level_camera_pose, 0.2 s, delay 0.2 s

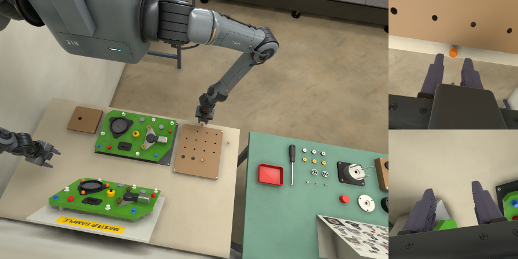R -605 984 266, 0 100 0, 30 -1 95, 54. L 108 1088 532, 0 100 0, -98 0 19, 29. Base. Camera 1135, 5 92 40, 100 -5 0
R349746316500600500530499595054 L527772383500600500402500519029 B500500500

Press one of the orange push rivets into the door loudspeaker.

L527775383500600500401500516029
